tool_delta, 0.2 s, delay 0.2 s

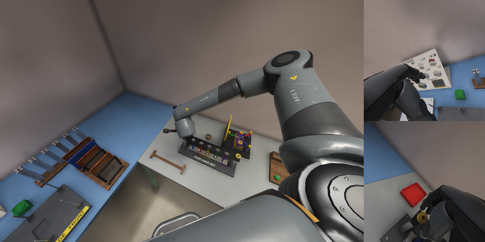R 21 576 419, 2 100 2, 18 -3 98, 33, tips 17 22 123, 26 72 125, 6 71 124, -13 40 66. L -664 365 27, 0 100 0, 100 0 7, 96, tips 17 13 122, 29 -106 123, 6 -107 125, -18 -107 121. Base. Head -17 48. Camera 722, 0 74 67, 100 0 0

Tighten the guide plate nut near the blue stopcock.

R501500500500500501494t500504500i499494499m500496500r500501499 L500499500 B500500500
